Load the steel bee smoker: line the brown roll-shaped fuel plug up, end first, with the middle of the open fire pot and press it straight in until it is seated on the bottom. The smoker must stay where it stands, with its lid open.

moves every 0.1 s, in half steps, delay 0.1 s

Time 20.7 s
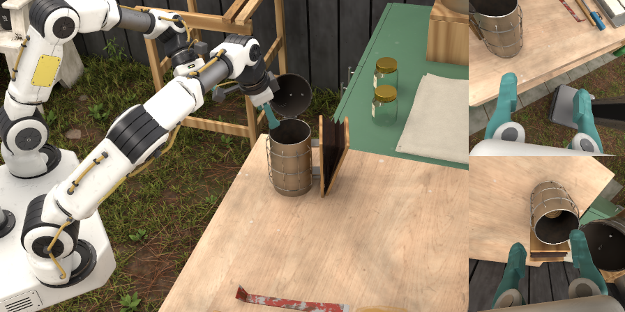C542 R493751563522597514466495594056e435700492 L453758592536565434413497450072e381688582

hold
hold
hold
hold
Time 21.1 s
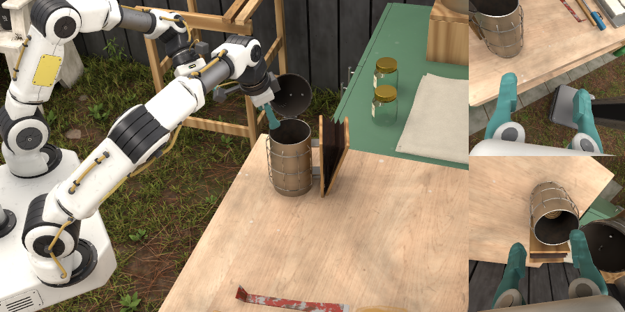C542 R493751564521597513466494594056e436701492 L454758593536565434414497450072e381688582

hold
hold
hold
hold
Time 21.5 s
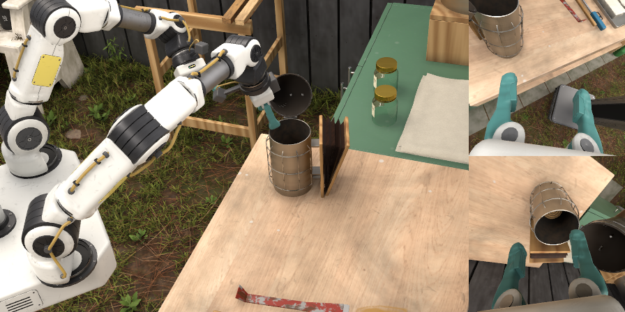C542 R493751564521597513466494594056e436701492 L454758593536565434414497450072e381688582

hold
hold
hold
hold
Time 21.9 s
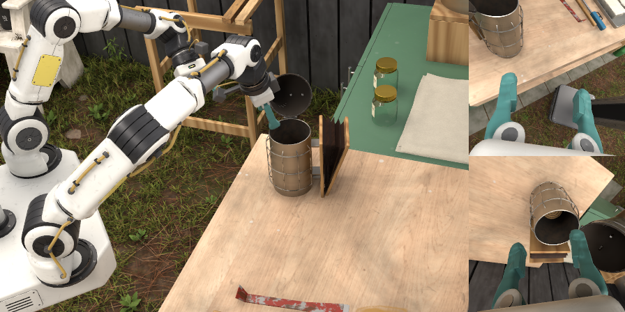C542 R493751564521597513466494594056e436701492 L454758593536565434414497450072e381688582

done
